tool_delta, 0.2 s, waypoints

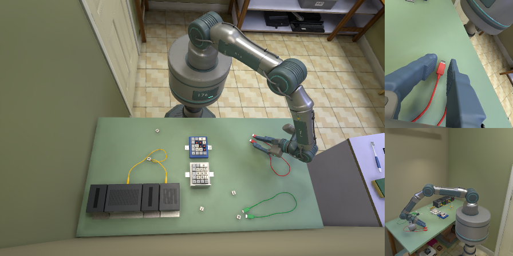R 415 995 414, -61 63 48, 50 -17 85, 26. Base. Camera 1039, 6 90 43, 100 -6 0

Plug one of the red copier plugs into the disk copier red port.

R501499500 B500500500
